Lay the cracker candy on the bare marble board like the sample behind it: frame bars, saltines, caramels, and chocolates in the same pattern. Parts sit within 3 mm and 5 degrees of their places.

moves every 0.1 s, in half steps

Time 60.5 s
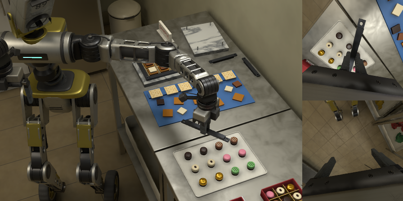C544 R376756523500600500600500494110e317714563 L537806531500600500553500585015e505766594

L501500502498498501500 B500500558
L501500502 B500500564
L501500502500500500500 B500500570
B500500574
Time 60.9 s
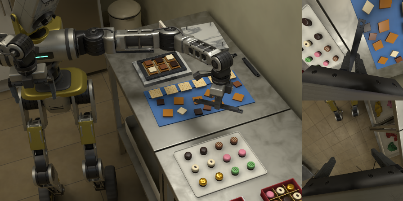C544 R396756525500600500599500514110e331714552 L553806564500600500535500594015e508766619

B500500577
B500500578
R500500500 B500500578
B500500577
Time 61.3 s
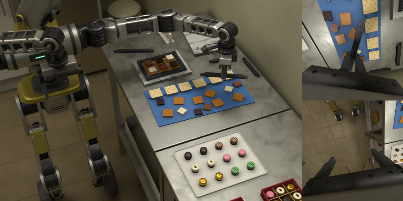C544 R420756533500600500593500537110e349714543 L562806608500600500512500599015e506766651

B500500575
B500500572
B500500567
B500500561
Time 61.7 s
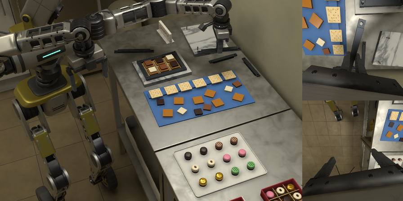C544 R439756545500600500582500557110e368714539 L561806650500600499489501599015e497766679

B500500553
B500500545
R499500498 L500498497 B500500536
B500500527
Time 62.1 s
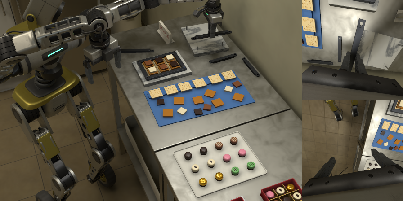C544 R449756553500600500574500567110e380714539 L556806674500600499476501597015e488766695

B500500517
R499500498 L500500497 B500500508
hold
hold
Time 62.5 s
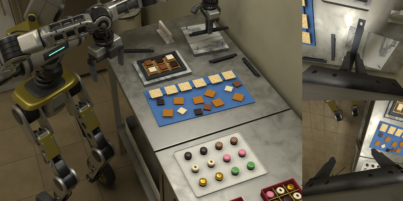C544 R452756557500600500571500570110e383714539 L554806681500600500472500596015e486766699

hold
hold
L497502503500492500500
L492504507500482500500
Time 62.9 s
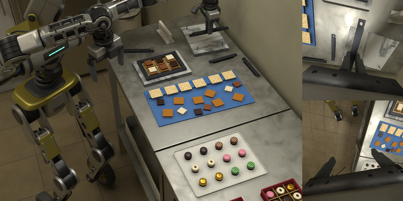C544 R452756556500600500571500570110e383714539 L554806681500600500470500595015e485766699

L489504512500472500500
L488506513500468500500
L486506512500466500500
L486506512500464500500
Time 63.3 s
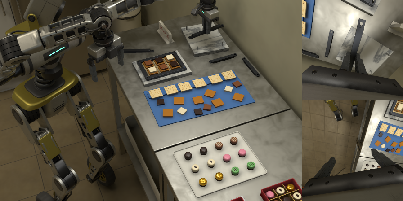C544 R452756556500600500571500570110e383714539 L551807684500600500448500586015e483766702

L486508512498464501500
L486508515498464501500
L488506513500466500500
L488506513500466500500
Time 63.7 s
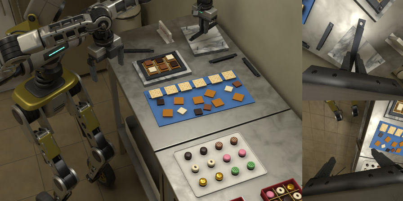C544 R452756556500600500571500570110e383714539 L548809687500600500427501568015e480766706

L486506512500464500500
L485506513501464502500
L486508515501466502500
L488508513500466500500
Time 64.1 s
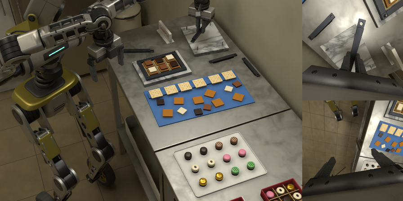C544 R452756556500600500571500570110e383714539 L545811690500600500411500546015e476765709

L486506512500464500500
L486506512500464500500
L488508513500466500500
L488508513500466500500
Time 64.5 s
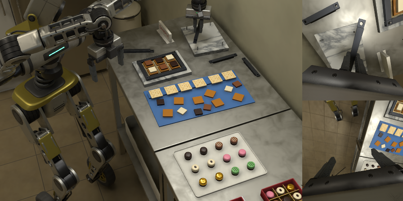C544 R452756556500600500571500570110e383714539 L543812692500600500403500524015e473765712

L486508512500466500500
L486510512500466500500
L488512513500466500500e486504512
L488516513500466500500
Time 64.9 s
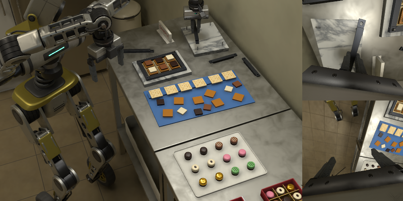C544 R452756556500600500571500570110e383714539 L539815695500600500400500494015e470764714

L489522509500472500500
L492528507498482501500
L495520504498490501500
L498508501500496500500
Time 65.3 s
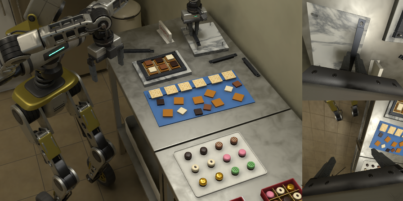C544 R452756556500600500571500570110e383714539 L538820697500600499402500478015e468764716

L500502500
hold
hold
hold
L496504501500498500500
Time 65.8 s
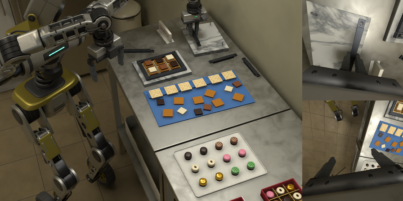C544 R452756556500600500571500570110e383714539 L538820697500600500402500478015e468764716

L493508504
L493512504
L496514501
L497514500
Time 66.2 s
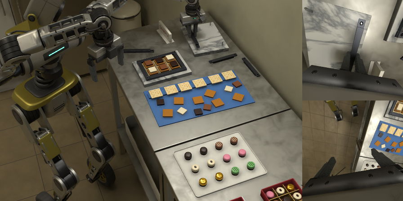C544 R452756556500600500571500570110e383714539 L536823697500600500403500477015e467764716

L497516500
L498514501
L500512500
L500510500
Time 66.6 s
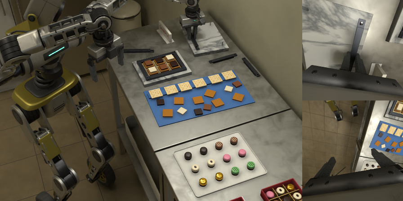C544 R452756556500600500571500570110e383714539 L536826697500600500403500477015e467764717

L500508500
L500504500
hold
L500502500
hold
L500502500500500500515
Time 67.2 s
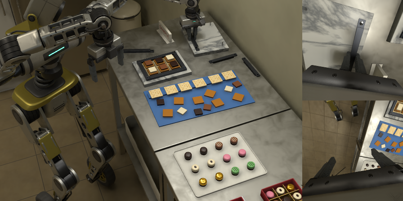C544 R452756556500600500571500570110e383714539 L536827697500600500403500477015e467764716

hold
hold
hold
L500500500
L500490500
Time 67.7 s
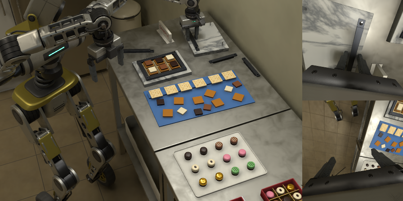C544 R452756556500600500571500570110e383714539 L536827697500600500403500477030e467764716

L500476500
L494456500497504500500
L486442496497510500500
L472452492496520501500
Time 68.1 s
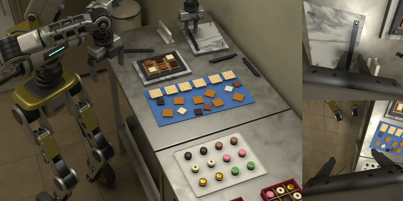C544 R452756556500600500571500570110e383714539 L534817697500600499401500483030e465763718

L460472490494530502500
L454488490491536502500e464506520
L454496490491536502500
L453500488493536504500
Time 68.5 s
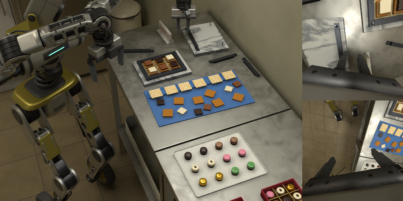C544 R452756557500600500571500570110e383714539 L524814695497600493400498509030e458764722

L453500488494536502500
L453500488493534501500
L452500491491534502500
L452500491491536502500
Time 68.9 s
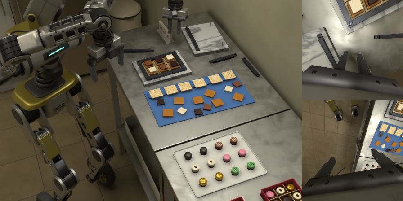C544 R452756556500600500571500570110e383714539 L513814692494599489407498536030e451764725

L453500488491536502500
L453498488493536504500
L452498491493536504500e472506508
L452500491493534504500e472512508
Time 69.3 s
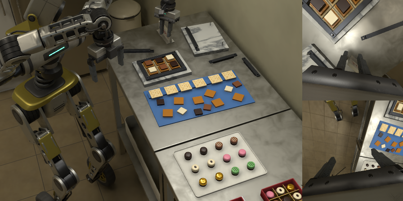C544 R452756556500600500571500570110e383714539 L503814690488598486420499560030e444764727

L451500489495534504500
L451500489497536505500
L451500492497536508500
L451498492497536508500
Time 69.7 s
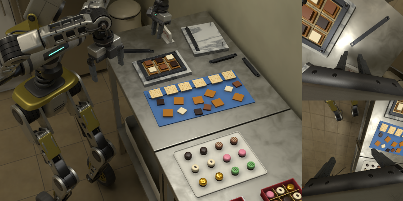C544 R452756556500600500571500570110e383714539 L492814688480597487440498580030e439765728

L451498492497536508500e481480503
L451500492497534508500e483478502
L451500492497534508500e483484502
L451498492495536507500e482476500
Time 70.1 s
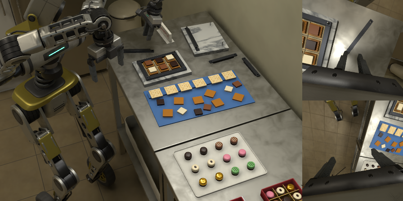C544 R452756556500600500571500570110e383714539 L482814686473596491460498592030e435761728

L451498492497536505500e483474499
L452500494498534507500
L454504492497534508500
L454518492497534508500
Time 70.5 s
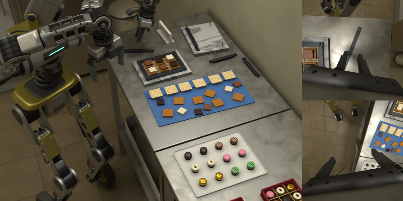C544 R452756556500600500571500570110e383714539 L470815684465594498490499600030e432758728

L458532494498532507500
L472544498498520504500
L489548499498508501500e501510502
L497532500
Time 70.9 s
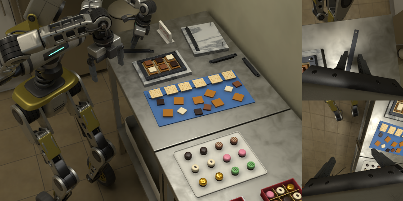C544 R452756556500600500571500570110e383714539 L465824684463593501503500600030e431759729

hold
L502502499
hold
hold
hold
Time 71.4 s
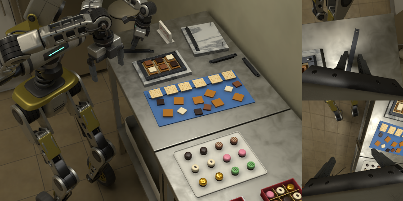C544 R452756556500600500571500570110e383714539 L465824684463593501503500600030e432759729

L499510498
L497522500
L498526501
L500524500
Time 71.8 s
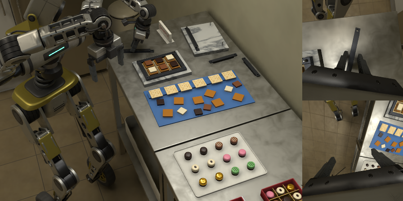C544 R452756556500600500571500570110e383714539 L465828684463593501503500600030e432759728

L500520500
L500512500
L502506499
hold
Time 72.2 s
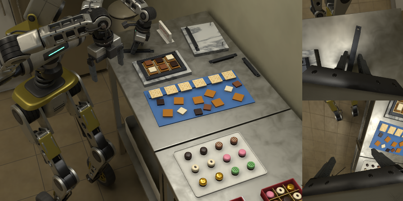C544 R452756556500600500571500570110e383714539 L465831684463593501503500600030e433759728

hold
L500502500500500500470
hold
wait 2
L500500500
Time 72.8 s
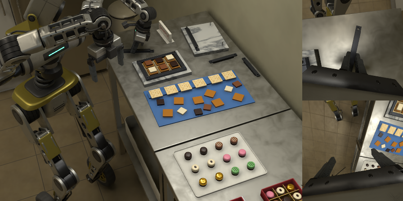C544 R452756556500600500571500570110e383714539 L465831684463593501503500600015e434759728

L500490500
L500476500
L500454500e487502500
L506436500500502500500e490500501
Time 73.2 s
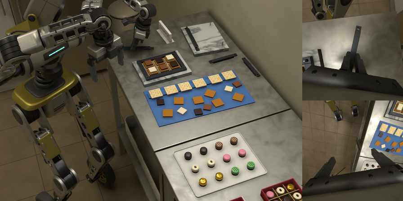C544 R452756556500600500571500570110e383714539 L465826684463593502503500600015e432759728

L526434506500510500500e515476495
L551444514501520502500e545454488
L577468518503530500500e567460482
L592490521503536497500e577468476
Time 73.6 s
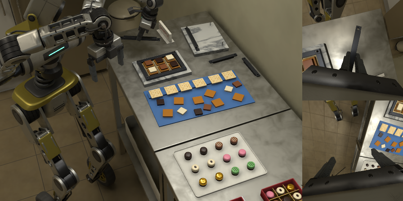C544 R452756556500600500571500570110e383714539 L476814686463593508517499599015e440752726

L599498523503538497500
L600500524505538496500
L602502526506538498500e570504474
L602502526506538498500e567508471
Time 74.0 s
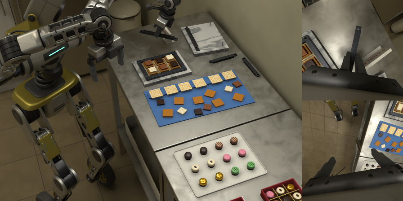C544 R452756557500600500571500570110e383714539 L497814691468593520544496590015e456751721

L602500526505538496500e560518472
L603500525505538496500
L603500525505538496500
L603500525503540495500
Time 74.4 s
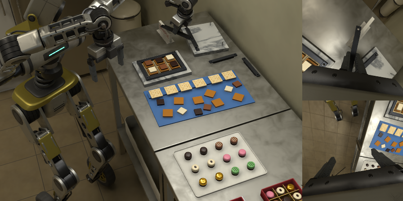C544 R452756556500600500571500570110e383714539 L520814696477592530568493573015e469757714

L603498525503540495500
L605498523503538495500
L606500522503538495500
L606500522505540493500
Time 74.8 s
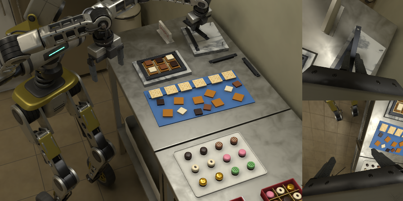C544 R452756556500600500571500570110e383714539 L543814701489593536586491551015e481766705

L605500523505540493500
L601502522505536493500
L577516516503528495500
L549528511503518495500
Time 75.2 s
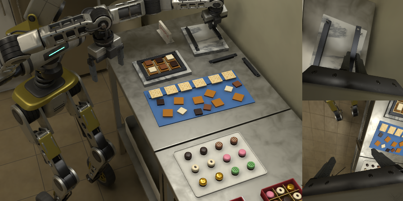C544 R452756556500600500571500570110e383714539 L562816705501592538595488527015e490773690

L525520508503510497500
L511506504502504499500
hold
hold
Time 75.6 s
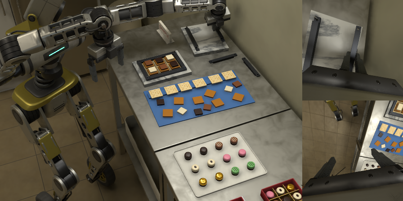C544 R452756556500600500571500570110e383714539 L566819706504592539596486523015e492774688

hold
L501510502
L500522503503500500500
L501522502
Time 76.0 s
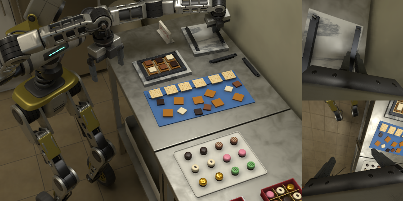C544 R452756556500600500571500570110e383714539 L566821706503592540596486523015e492775687

L503516500
L503516500
L503514500
L503512500
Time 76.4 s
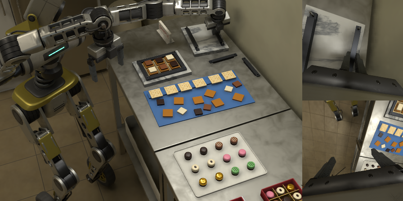C544 R452756556500600500571500570110e383714539 L566825706503591540596487523015e492776687

L503510500
hold
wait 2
L505502496499502498500
L507498486497510500500e500490506
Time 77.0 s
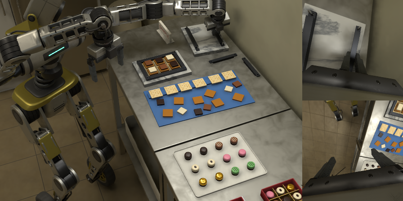C544 R452756557500600500571500570110e383714539 L566825706503591540597487522015e492776687

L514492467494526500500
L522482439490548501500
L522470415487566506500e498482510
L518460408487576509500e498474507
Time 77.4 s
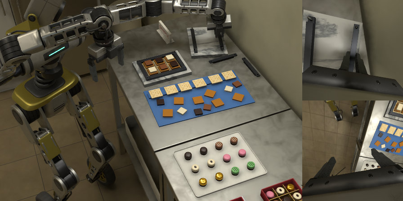C544 R452756557500600500571500570110e383714539 L569822696511594533599490494017e491774689

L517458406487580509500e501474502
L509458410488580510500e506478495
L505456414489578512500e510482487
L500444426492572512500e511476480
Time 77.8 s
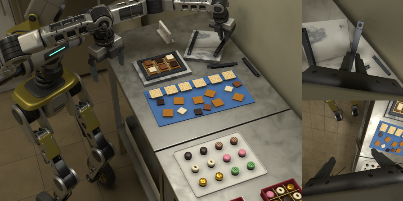C544 R452756556500600500571500570110e383714539 L572813675518597514577495436000e492769688

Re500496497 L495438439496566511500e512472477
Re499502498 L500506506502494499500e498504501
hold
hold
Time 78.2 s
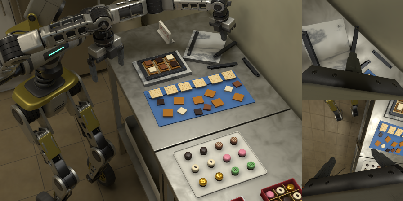C544 R452756557500600500571500570110e383714538 L572812675518597513574496433000e493768687

hold
hold
L501500502500500500530
hold
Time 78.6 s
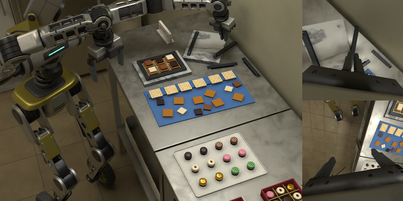C544 R452756557500600500571500570110e383714539 L571812675518597514574496433024e493768687

L500500500
hold
hold
L499504496498506501500
L500506487498514504500
